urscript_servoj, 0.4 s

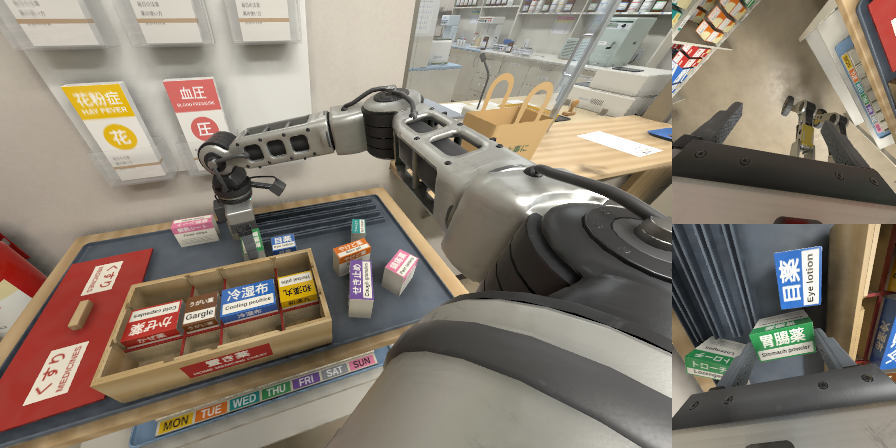R joints 92 38 -103 81 -87 78 -23, 518 -213 74, 0 0 -100, -91 41 0, 80. L joints -2 87 19 131 99 -104 52, 289 350 196, 0 0 -100, 17 -99 0, 110. Torso joints 384. Base. Head -46 41. Camera 99 -61 466, 53 -55 -65, -72 -69 0
servoj([1.6023, 0.6578, -1.8056, 1.4110, -1.5122, 1.3647, -0.4079]) # right
rq_move(70) # right
servoj([-0.0308, 1.5247, 0.3238, 2.2879, 1.7308, -1.8238, 0.9018]) # left
rq_move(0) # left
set_torso([0.384])
set_base([0.000, 0.000, 0.0000])
set_head([-0.8035, 0.7102])

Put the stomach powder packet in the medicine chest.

servoj([1.6806, 0.6669, -1.7685, 1.4359, -1.4690, 1.4575, -0.3974]) # right
rq_move(78) # right
servoj([-0.0306, 1.5210, 0.3252, 2.2882, 1.7292, -1.8269, 0.9016]) # left
